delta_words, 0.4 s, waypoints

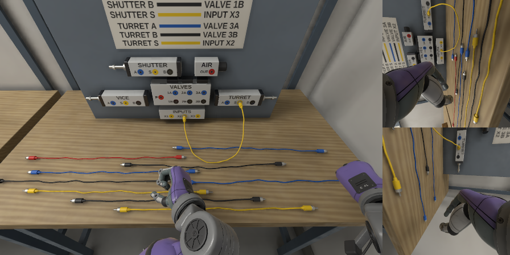R 422 397 200, 80 57 19, -22 -3 98, 9, tips 15 30 124, 15 64 125, 6 43 74, -10 40 66. L -87 430 210, -78 59 23, -26 4 -96, 9, tips 15 -30 124, 15 -64 125, 7 -43 74, -10 -40 65. Base. Head 0 45. Camera 526, 0 70 71, 100 0 0

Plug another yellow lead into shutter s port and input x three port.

R right 11 down 40 near 9 tipnear 1 cw 10 tipright 1 open 1t500500500i500500500m500500500r500500500 L left 1 down 17 near 22 tipnear 1 ccw 12 tipleft 2 close 1t500499500i500500500m500500499r500500500 B500500500
